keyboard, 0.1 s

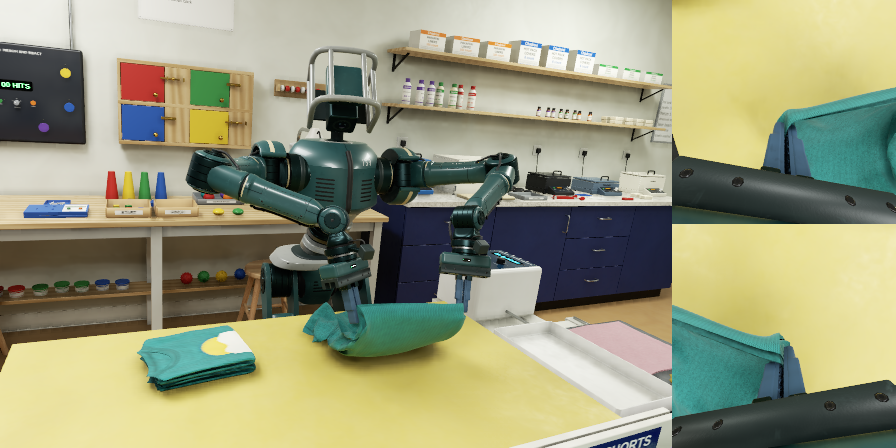R 76 425 945, 29 92 -24, -64 0 -77, 3. L 325 422 1038, -4 92 -39, -99 1 12, 3. Base. Camera 1368, 2 23 97, 100 -8 0

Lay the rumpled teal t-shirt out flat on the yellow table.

R> d1 f3 s2 x2 L> d1 f3 s3 x3
